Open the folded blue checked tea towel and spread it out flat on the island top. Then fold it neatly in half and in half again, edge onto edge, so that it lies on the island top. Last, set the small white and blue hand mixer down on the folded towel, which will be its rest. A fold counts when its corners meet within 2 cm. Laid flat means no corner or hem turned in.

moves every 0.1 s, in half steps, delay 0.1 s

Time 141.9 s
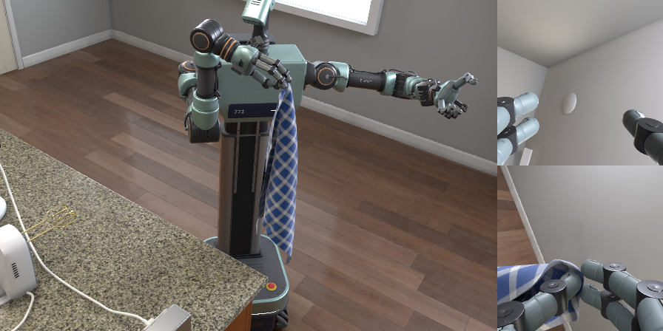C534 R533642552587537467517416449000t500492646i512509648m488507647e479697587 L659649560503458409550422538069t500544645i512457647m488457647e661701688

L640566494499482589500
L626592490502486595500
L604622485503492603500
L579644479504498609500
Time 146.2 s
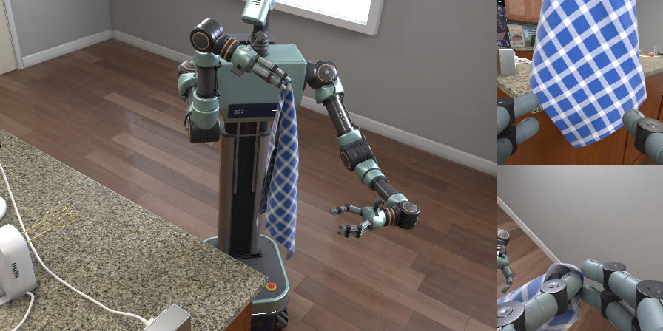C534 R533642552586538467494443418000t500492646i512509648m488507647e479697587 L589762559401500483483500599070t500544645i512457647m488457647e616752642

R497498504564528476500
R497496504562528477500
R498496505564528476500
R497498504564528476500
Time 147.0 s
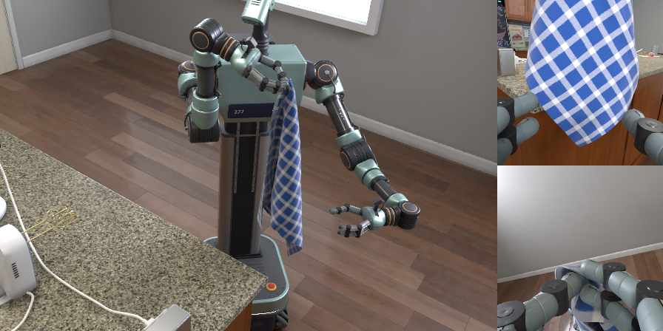C534 R533642552587538467453540421000t500493646i512509648m488507647e479697587 L589762559401500483483500599070t500544645i512457647m488457647e616752642

R498498505561526475500
R498498505563526474500
R497498504564528476500
R496498502562528477500
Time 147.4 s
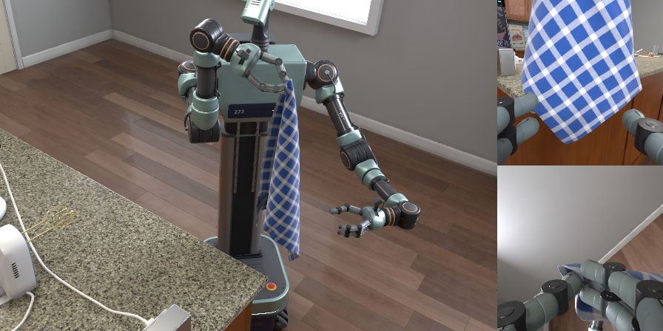C534 R533642552587537468452578460000t500493646i512509648m488507647e479697587 L589762559401500483483500599070t500544645i512457647m488457647e616752642

R497498504564528476500
R497498504564528476500
R497498504564528476500
R497498504564528476500
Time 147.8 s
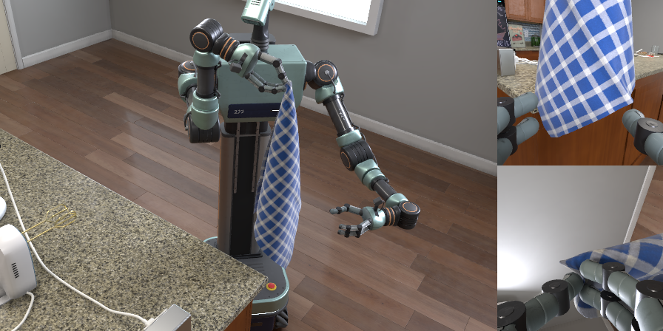C534 R533642552587538467463593510000t500494646i512508647m488507647e479697587 L589762559401500483483500599070t500544645i512457647m488457647e616752642

R499498503564528476500i500491496
R499498503557524479500
R497496504550522480500
R497496504541518484500
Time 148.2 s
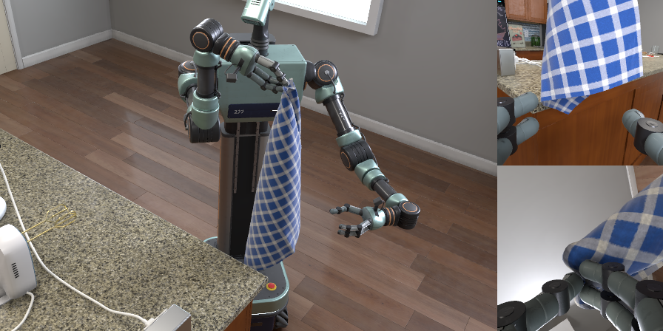C534 R533642552587538468485582555000t500494646i512508647m488507647e479697587 L589762559401500483483500599070t500544645i512457647m488457647e616752642

R497498504528512489500
R497498504515506495500
hold
hold
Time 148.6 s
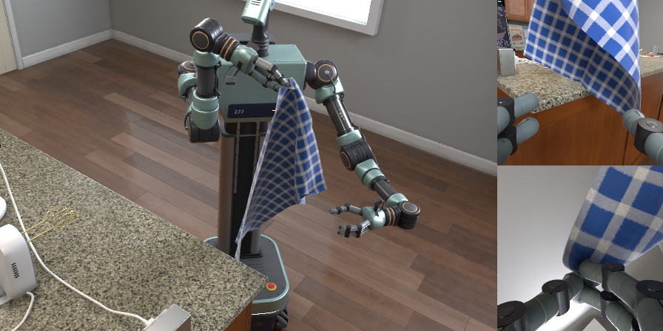C534 R533642553587538468495571570000t500494646i512508647m488506647e479697587 L589762559401500483483500599070t500544645i512457647m488457647e616752642

hold
hold
hold
hold
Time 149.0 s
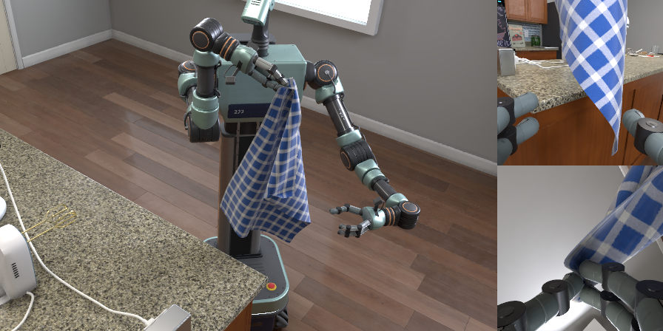C534 R533642553587538468495571570000t500494646i512508647m488506647e479697587 L589762559401500483483500599070t500544645i512457647m488457647e616752642

hold
hold
hold
hold
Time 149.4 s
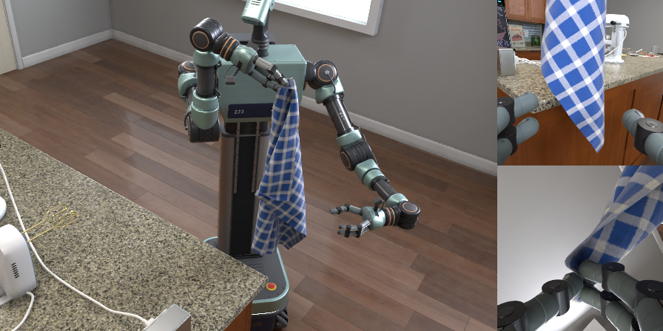C534 R533642553587538468495571570000t500494646i512508647m488506647e479697587 L589762559401500483483500599070t500544645i512457647m488457647e616752642

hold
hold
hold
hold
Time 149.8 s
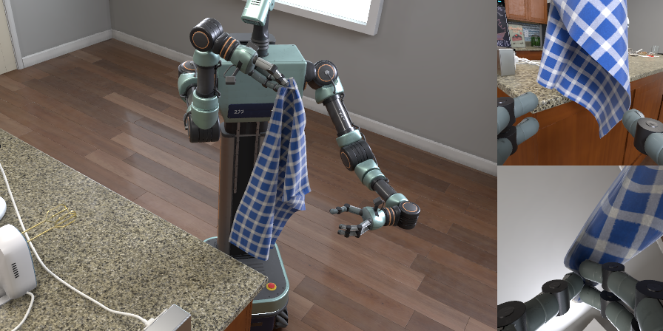C534 R533642553587538468495571570000t500494646i512508647m488506647e479697587 L589762559401500483483500599070t500544645i512457647m488457647e616752642

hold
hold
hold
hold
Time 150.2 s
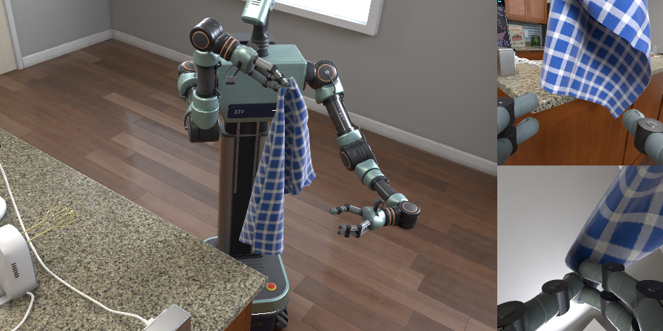C534 R533642553587538468495571570000t500494646i512508647m488506647e479697587 L589762559401500483483500599070t500544645i512457647m488457647e616752642

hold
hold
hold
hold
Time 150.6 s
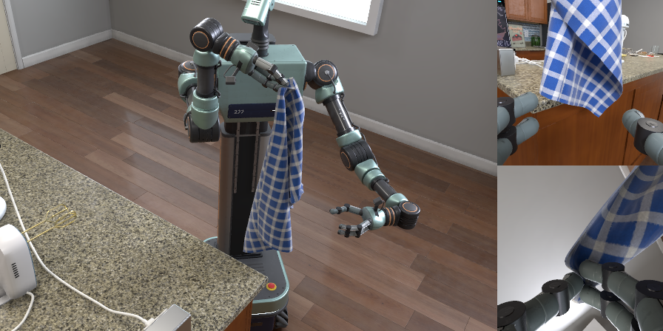C534 R533642553587538468495571570000t500494646i512508647m488506647e479697587 L589762559401500483483500599070t500544645i512457647m488457647e616752642

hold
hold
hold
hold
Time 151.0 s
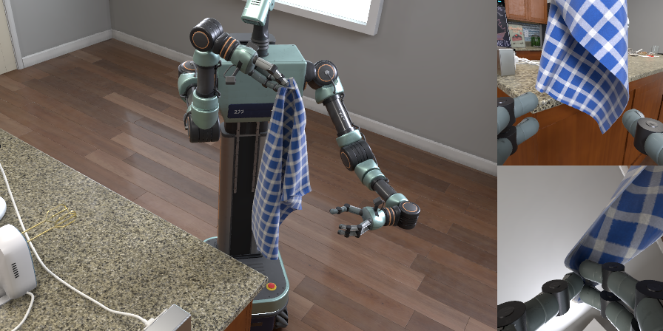C534 R533642553587538468495571570000t500494646i512508647m488506647e479697587 L589762559401500483483500599070t500544645i512457647m488457647e616752642

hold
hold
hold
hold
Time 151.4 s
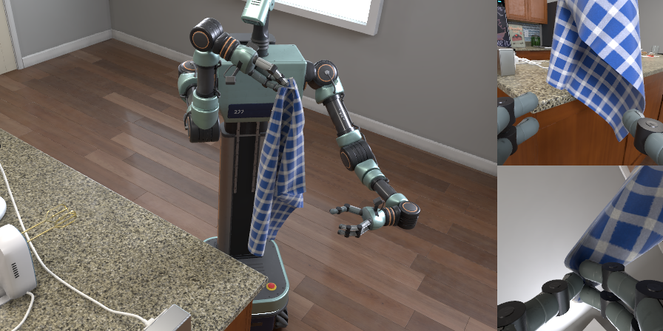C534 R533642553587538468495571570000t500494646i512508647m488506647e479697587 L589762559401500483483500599070t500544645i512457647m488457647e616752642

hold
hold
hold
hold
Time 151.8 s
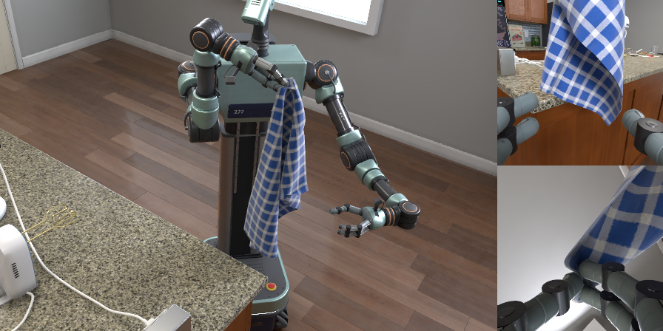C534 R533642553587538468495571570000t500494646i512508647m488506647e479697587 L589762559401500483483500599070t500544645i512457647m488457647e616752642

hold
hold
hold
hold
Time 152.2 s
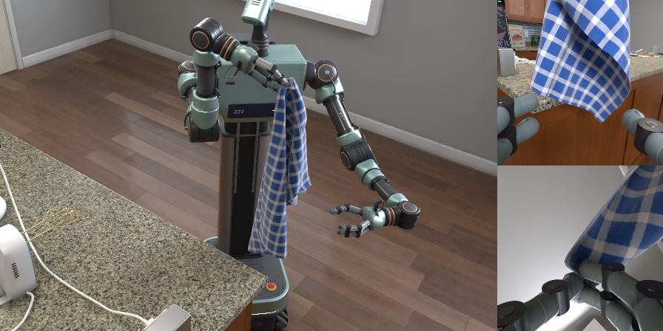C534 R533642553587538468495571570000t500494646i512508647m488506647e479697587 L589762559401500483483500599070t500544645i512457647m488457647e616752642

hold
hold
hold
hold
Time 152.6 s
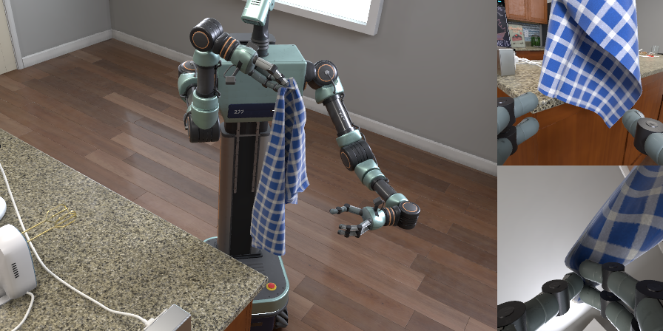C534 R533642553587538468495571570000t500494646i512508647m488506647e479697587 L589762559401500483483500599070t500544645i512457647m488457647e616752642

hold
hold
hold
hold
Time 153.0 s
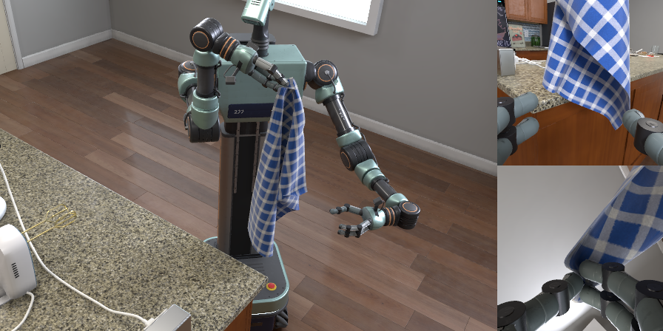C534 R533642553587538468495571570000t500494646i512508647m488506647e479697587 L589762559401500483483500599070t500544645i512457647m488457647e616752642

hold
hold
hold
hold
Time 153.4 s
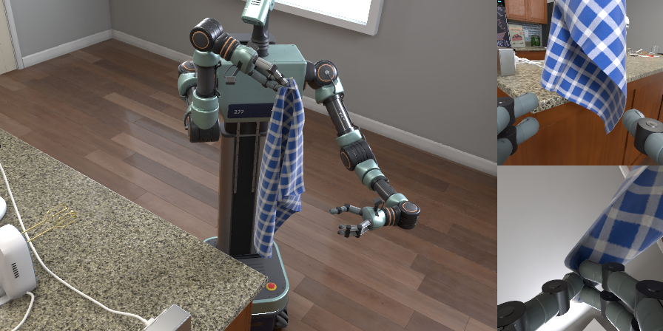C534 R533642553587538468495571570000t500494646i512508647m488506647e479697587 L589762559401500483483500599070t500544645i512457647m488457647e616752642

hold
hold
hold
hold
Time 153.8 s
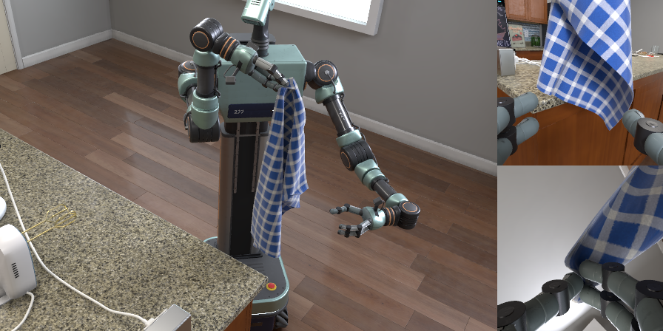C534 R533642553587538468495571570000t500494646i512508647m488506647e479697587 L589762559401500483483500599070t500544645i512457647m488457647e616752642

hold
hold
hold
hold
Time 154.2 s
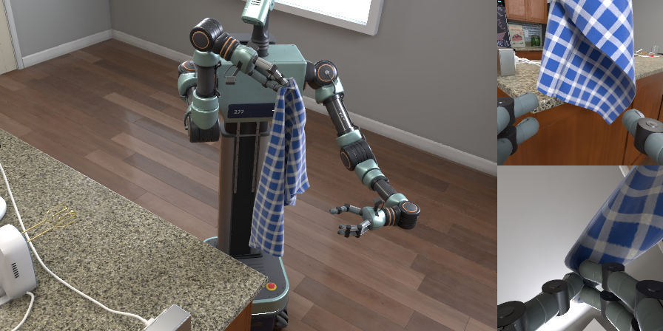C534 R533642553587538468495571570000t500494646i512508647m488506647e479697587 L589762559401500483483500599070t500544645i512457647m488457647e616752642

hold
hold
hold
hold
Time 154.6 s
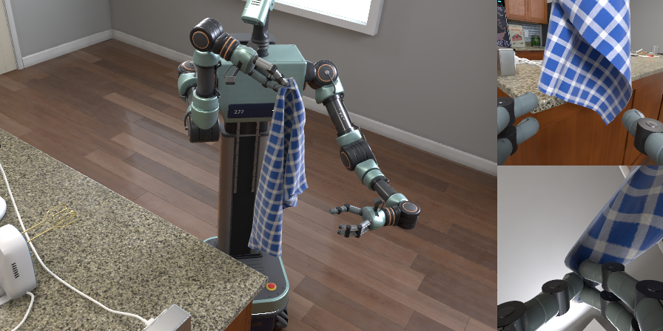C534 R533642553587538468495571570000t500494646i512508647m488506647e479697587 L589762559401500483483500599070t500544645i512457647m488457647e616752642

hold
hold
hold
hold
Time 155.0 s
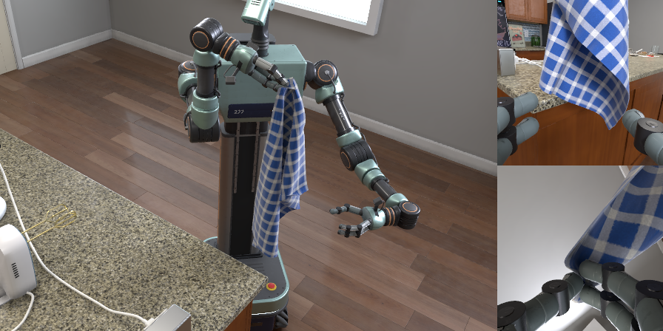C534 R533642553587538468495571570000t500494646i512508647m488506647e479697587 L589762559401500483483500599070t500544645i512457647m488457647e616752642

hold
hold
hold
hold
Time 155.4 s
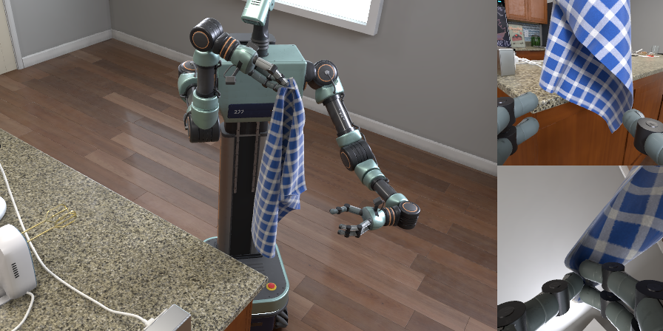C534 R533642553587538468495571570000t500494646i512508647m488506647e479697587 L589762559401500483483500599070t500544645i512457647m488457647e616752642

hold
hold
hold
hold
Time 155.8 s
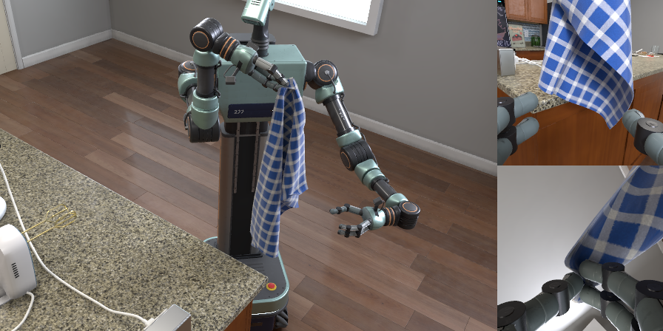C534 R533642553587538468495571570000t500494646i512508647m488506647e479697587 L589762559401500483483500599070t500544645i512457647m488457647e616752642

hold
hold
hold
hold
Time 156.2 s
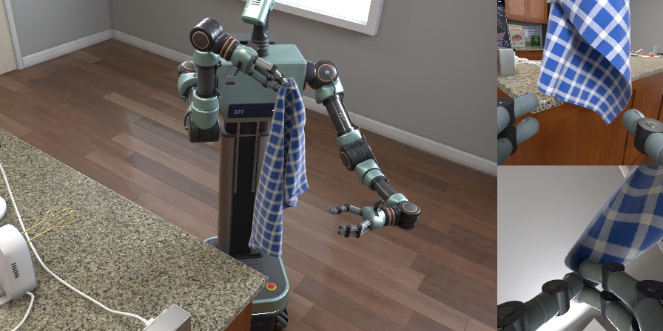C534 R533642553587538468495571570000t500494646i512508647m488506647e479697587 L589762559401500483483500599070t500544645i512457647m488457647e616752642

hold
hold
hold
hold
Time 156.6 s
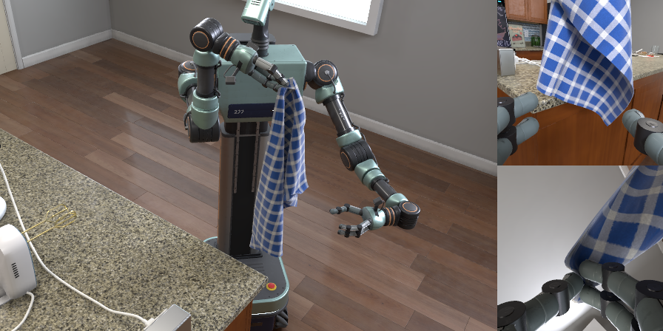C534 R533642553587538468495571570000t500494646i512508647m488506647e479697587 L589762559401500483483500599070t500544645i512457647m488457647e616752642

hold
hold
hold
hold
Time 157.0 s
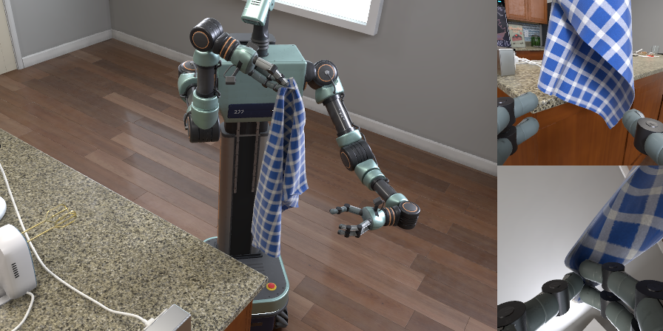C534 R533642553587538468495571570000t500494646i512508647m488506647e479697587 L589762559401500483483500599070t500544645i512457647m488457647e616752642

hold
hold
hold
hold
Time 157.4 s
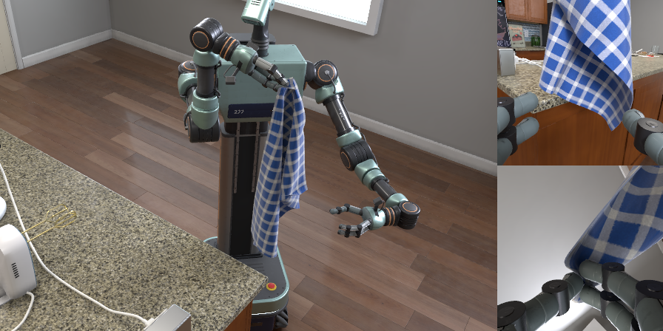C534 R533642553587538468495571570000t500494646i512508647m488506647e479697587 L589762559401500483483500599070t500544645i512457647m488457647e616752642

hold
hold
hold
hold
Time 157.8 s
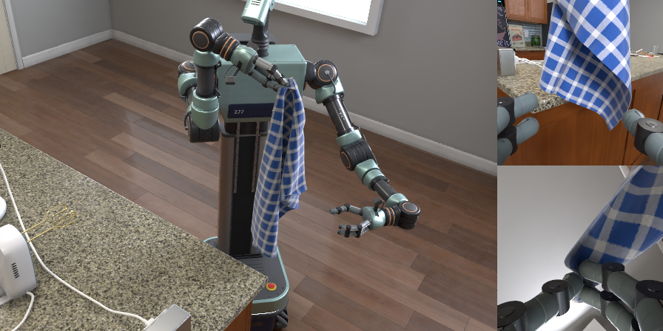C534 R533642553587538468495571570000t500494646i512508647m488506647e479697587 L589762559401500483483500599070t500544645i512457647m488457647e616752642

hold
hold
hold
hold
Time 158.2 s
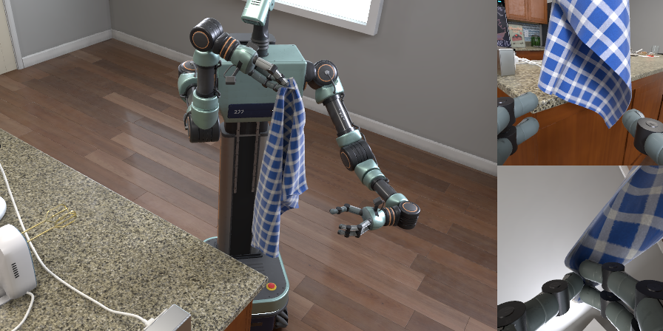C534 R533642553587538468495571570000t500494646i512508647m488506647e479697587 L589762559401500483483500599070t500544645i512457647m488457647e616752642

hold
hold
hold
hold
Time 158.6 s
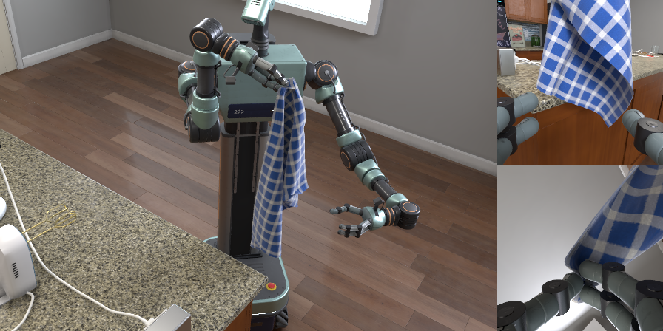C534 R533642553587538468495571570000t500494646i512508647m488506647e479697587 L589762559401500483483500599070t500544645i512457647m488457647e616752642

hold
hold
L497474493t500495500i500505500m500505500
L497446484
L497422475t500495500
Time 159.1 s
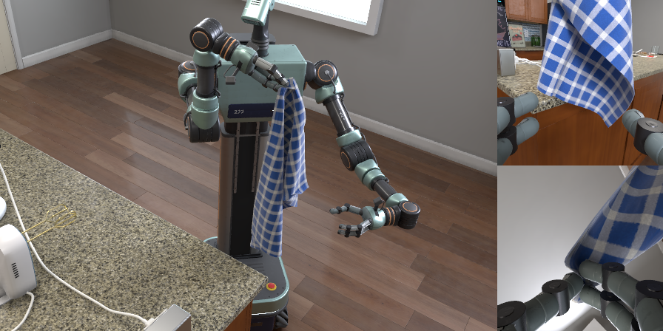C534 R533642553587538468495571570000t500494646i512508647m488506647e479697587 L589760559401500483483500599068t500543645i512458647m488458647e616751642

L497412470
L496408469t500490499i500508499m500508499
L497412470t500496500i500503500m500503500
L498426477500502500500t500490499i500509499m500509499
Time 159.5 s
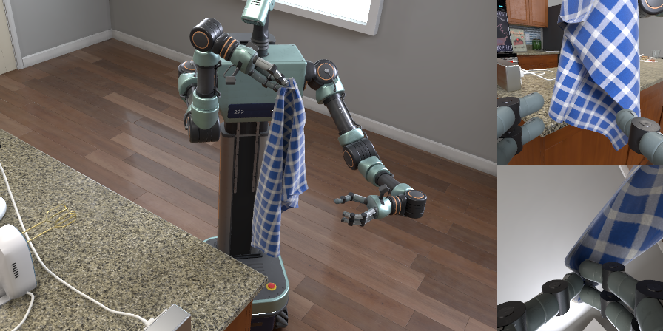C534 R533642553587538468495571570000t500494646i512508647m488506647e479697587 L589742552401500484484500599056t500537645i512463647m488463647e617746636

L498444483t500503500i500498500m500498500
L498470492
L497488499
hold
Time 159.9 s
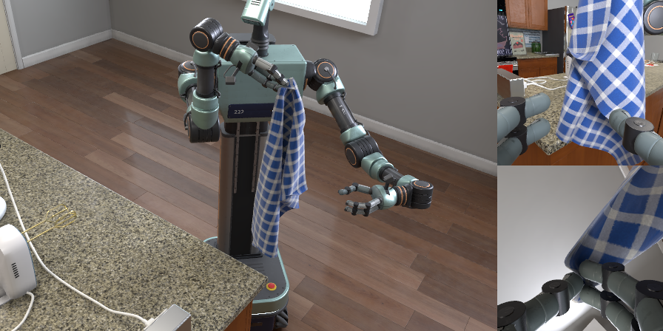C534 R533642552587538468495571570000t500494646i512508647m488506647e479697587 L589731548401500485485500599051t500534645i512466646m488466646e617740631

hold
hold
hold
hold
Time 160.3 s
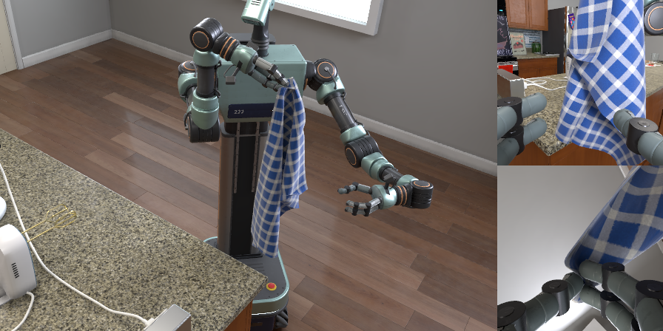C534 R533642553587538468495571570000t500494646i512508647m488506647e479697587 L588730548401500484484500599055t500536645i512464646m488464646e617740631

hold
hold
hold
hold
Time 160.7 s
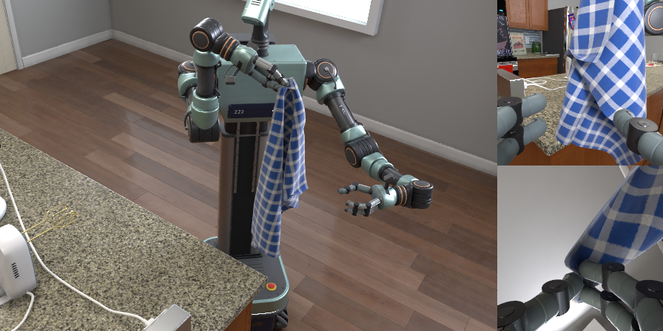C534 R533642553587538468495571570000t500494646i512508647m488506647e479697587 L588731548401500484484500599055t500536645i512464646m488464646e617740631

hold
hold
hold
hold
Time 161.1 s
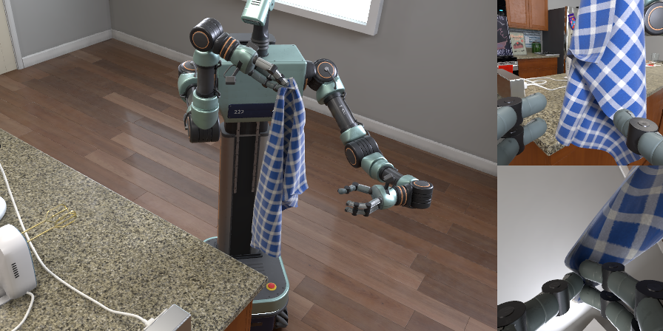C534 R533642553587538468495571570000t500494646i512508647m488506647e479697587 L589731548401500484484500599055t500536645i512464646m488464646e617740631

L497496504500498500500i500501500m500501500
L487488511500490500500t500498500i500502500m500502500
L477480516500480500500t500490499i500508499m500508499
R498498505 L467472523500474500500t500499500i500501500m500501500
L460468528500468500500t500489498i500509499m500509499
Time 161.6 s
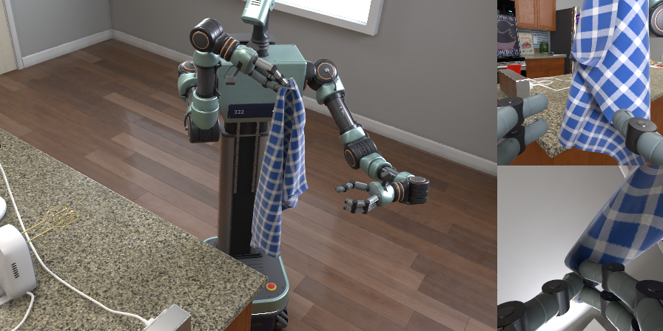C534 R533642552587538468495571570000t500494646i512508647m488506647e479697587 L586729549403500477477500597050t500534645i512467646m488467646e617746636

L457464530500464500500t500501501i500500501m500500501
L454462529498464501500
L452462530498464501500
L456466528498466501500i500499500m500499500
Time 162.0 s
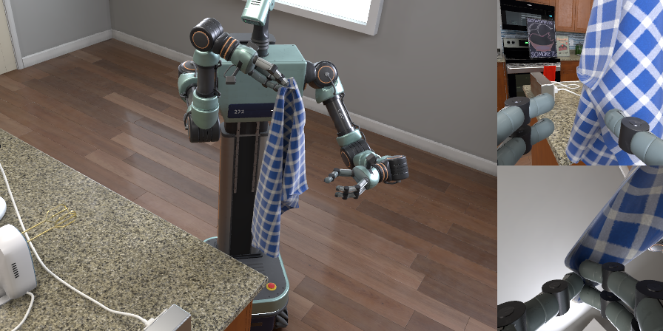C534 R533642553587538468495571570000t500494646i512508647m488506647e479697587 L578722554412501453453500588043t500530645i512470647m488470647e618757652

L461468526498472501500
L471474518498480501500
L481484511500486500500
hold
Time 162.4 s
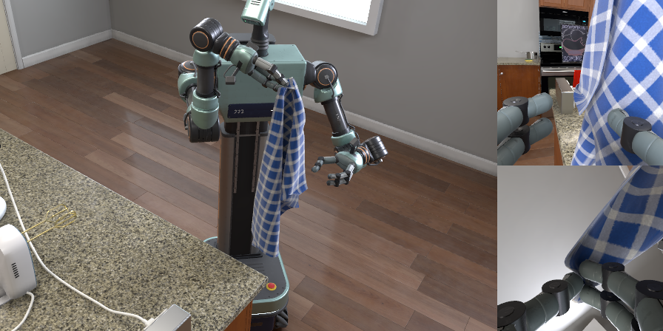C534 R533642553587538468495571570000t500494646i512508647m488506647e479697587 L570715558424500435435500576045t500532646i512469647m488469647e614763660

L499498503
hold
hold
hold
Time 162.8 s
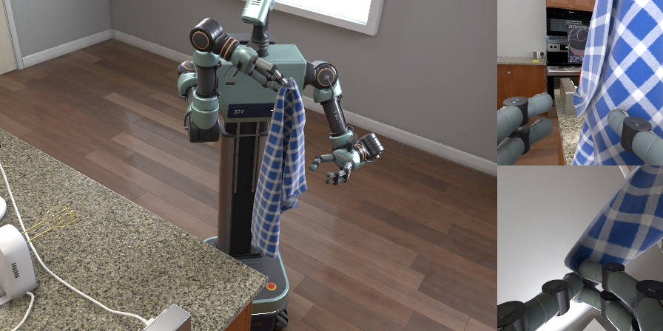C534 R533642552587538468495571570000t500494646i512508647m488506647e479697587 L569715558426500433433500574045t500532646i512469647m488469647e612763661

hold
hold
hold
hold
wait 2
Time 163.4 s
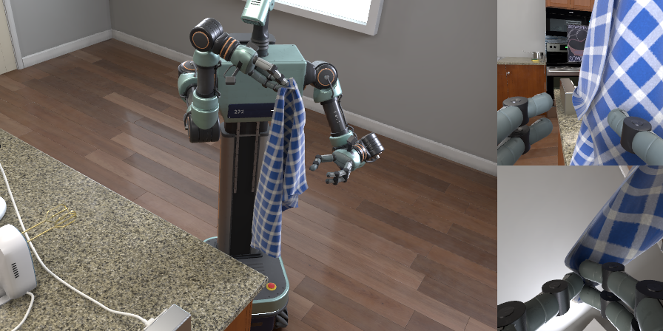C534 R533642553587538468495571570000t500494646i512508647m488506647e479697587 L569715558425500433433500575045t500532646i512469647m488469647e613763661

hold
L480500487t500497500i500503500m500503500
L462502472t500495500i500505500m500505500
L449504465t500495500i500505500m500505500
L449504463500500500500t500494499i500505499m500505499
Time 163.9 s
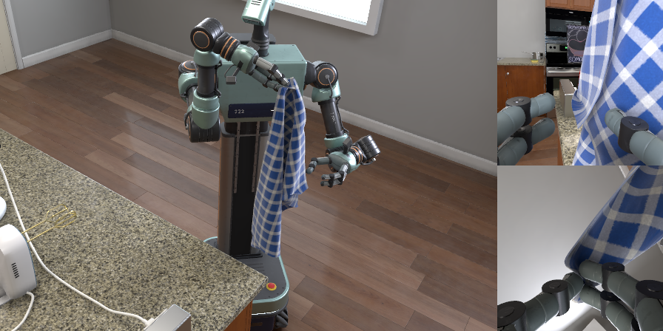C534 R533642553587538468495571570000t500494646i512508647m488506647e479697587 L564716554425500433433500575039t500528646i512472647m488472647e605765656

L455502466t500498500i500502500m500502500
L465502475
L481500489t500501500
L493500499
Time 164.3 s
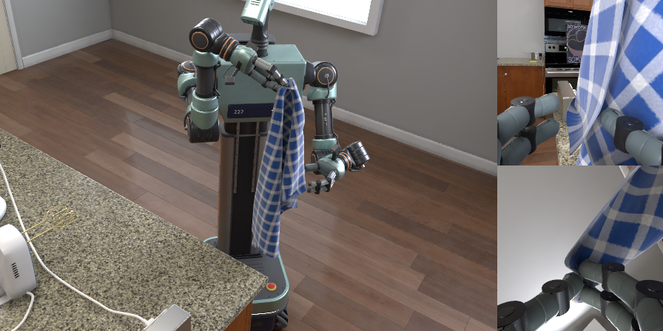C534 R532642552587538468495571570000t500494646i512508647m488506647e479697587 L555717547425500433433500575033t500526645i512475647m488475647e590765649

hold
L501498502
hold
hold
